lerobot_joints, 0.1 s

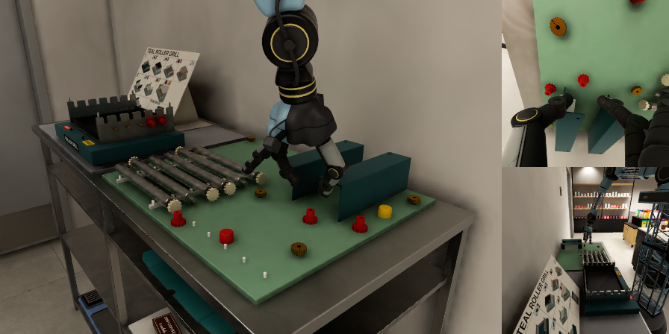R joints 79 77 17 90 -7 7 -148, 410 -608 98, 29 -4 -96, 18 98 2, 43, tips 0 -34 176, 30 124 157, 0 32 178, -30 125 157. Torso joints 973. Base. Camera -227 -853 384, 81 47 -36, 50 -86 0
{"j1.pos": 78.7, "j2.pos": 77.3, "j3.pos": 17.1, "j4.pos": 89.5, "j5.pos": -7.5, "j6.pos": 7.5, "j7.pos": -148.1, "grip.pos": 28, "thumb_x.pos": 0.0, "thumb_y.pos": -34.3, "thumb_z.pos": 175.9, "index_x.pos": 30.3, "index_y.pos": 124.5, "index_z.pos": 157.2, "middle_x.pos": 0.0, "middle_y.pos": 31.8, "middle_z.pos": 178.2, "ring_x.pos": -30.3, "ring_y.pos": 124.7, "ring_z.pos": 156.8, "t1.pos": 972.6, "forward.pos": 0.0, "left.pos": 0.0, "turn_left.pos": 0.0}

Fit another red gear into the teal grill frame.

{"j1.pos": 78.0, "j2.pos": 78.2, "j3.pos": 16.3, "j4.pos": 88.6, "j5.pos": -7.6, "j6.pos": 6.6, "j7.pos": -147.7, "grip.pos": 28, "thumb_x.pos": 0.0, "thumb_y.pos": -34.5, "thumb_z.pos": 175.9, "index_x.pos": 30.3, "index_y.pos": 123.8, "index_z.pos": 157.6, "middle_x.pos": 0.0, "middle_y.pos": 31.2, "middle_z.pos": 178.1, "ring_x.pos": -30.3, "ring_y.pos": 125.6, "ring_z.pos": 156.4, "t1.pos": 972.7, "forward.pos": 0.0, "left.pos": 0.0, "turn_left.pos": 0.0}
